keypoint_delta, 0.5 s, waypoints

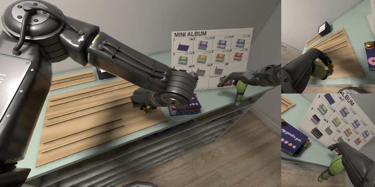R 377 379 367, 0 100 0, -9 0 100, 96, tips 15 -11 123, 24 104 125, 7 106 126, -10 40 66, -21 39 59. L 19 379 288, -4 100 2, 64 4 -77, 14, tips 15 -31 124, 24 -60 125, 6 -59 125, -10 -43 56, -22 -42 50. Base. Head 6 46. Camera 1276, 0 72 70, 100 0 0

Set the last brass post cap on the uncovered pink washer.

R466499488t500500500i500501500m500500500r500500500l499500500 L500500500491499510509500489t500485495i499507498m500508497r500501500l500500500 B514470500
